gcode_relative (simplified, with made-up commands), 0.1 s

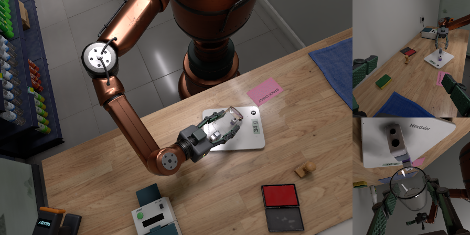R 510 -403 111, 3 91 -40, -100 3 0, 61. L 621 110 367, 25 -89 -38, -94 -12 -33, 138. Camera 665 -631 842, -36 14 -92, 63 77 -13

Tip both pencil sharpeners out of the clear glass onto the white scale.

T1 G91 G1 X-0.1 Y-4.5 Z-3.4 A0.0 B0.0 C-0.5 S44.8
